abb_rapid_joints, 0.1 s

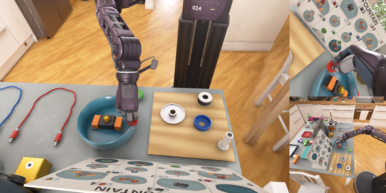R joints 88 36 -94 79 68 -53 29, 640 -136 966, 3 -9 -100, 94 35 0, 4, tips 13 30 105, 20 45 105, 6 48 106, -8 35 47, -18 35 43. Torso joints 669. Base. Camera 922 28 1433, -60 -25 -76, -32 95 -6
MoveAbsJ [88.3,35.9,-94.2,78.5,67.8,-53.3,28.8], vmax, fine, tool0;
g_MoveTo 3.7;
Set_thumb [13.1,30.5,104.7];
Set_index [19.9,45.3,105.3];
Set_middle [5.8,48.3,105.6];
Set_ring [-8.2,35.0,47.4];
Set_little [-18.2,34.7,42.9];
Set_torso [669.5];
Set_base [0.0,0.0,0.0];

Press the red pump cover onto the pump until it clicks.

MoveAbsJ [89.0,41.5,-94.2,78.1,70.3,-52.2,21.4], vmax, fine, tool0;
g_MoveTo 0.0;
Set_thumb [13.3,41.1,101.4];
Set_index [18.8,41.0,103.5];
Set_middle [5.3,41.3,102.5];
Set_ring [-9.1,35.7,46.9];
Set_little [-17.9,34.7,42.8];
Set_torso [670.6];
Set_base [-0.1,-0.1,0.0];
